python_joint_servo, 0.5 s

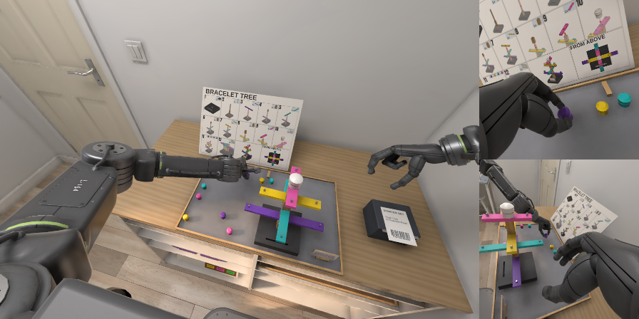R joints 104 64 -112 90 141 -60 -31, 494 -241 299, -38 32 -87, 65 76 0, 41, tips 12 12 104, 20 66 105, 6 66 105, -8 34 55, -18 33 50. L joints 67 34 -101 88 23 -50 110, 596 114 69, 13 -28 -95, -95 -32 -4, 7, tips 13 -25 104, 14 -53 106, 6 -38 53, -8 -35 48, -18 -34 43. Torso joints 805. Base. Camera 132 19 674, 65 17 -74, 26 -97 0
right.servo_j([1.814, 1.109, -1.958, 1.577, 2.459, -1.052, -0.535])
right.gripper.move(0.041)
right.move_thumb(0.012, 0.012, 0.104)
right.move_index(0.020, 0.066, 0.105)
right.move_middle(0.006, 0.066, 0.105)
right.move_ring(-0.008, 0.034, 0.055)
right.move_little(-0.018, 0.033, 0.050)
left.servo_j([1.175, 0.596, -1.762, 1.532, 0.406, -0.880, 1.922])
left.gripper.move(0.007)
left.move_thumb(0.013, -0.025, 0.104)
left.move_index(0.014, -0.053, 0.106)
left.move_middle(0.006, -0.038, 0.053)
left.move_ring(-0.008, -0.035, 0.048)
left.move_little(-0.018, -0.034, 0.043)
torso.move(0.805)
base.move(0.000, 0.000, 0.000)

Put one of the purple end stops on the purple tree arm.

right.servo_j([1.813, 1.107, -1.958, 1.576, 2.458, -1.050, -0.535])
right.move_middle(0.005, 0.067, 0.105)
right.move_little(-0.017, 0.033, 0.050)
left.servo_j([1.419, 0.857, -1.970, 1.988, 0.492, -0.583, 1.524])
left.gripper.move(0.000)
left.move_thumb(0.014, -0.036, 0.101)
left.move_index(0.015, -0.042, 0.103)
left.move_middle(0.006, -0.038, 0.052)
left.move_ring(-0.009, -0.036, 0.047)
left.move_little(-0.018, -0.035, 0.043)
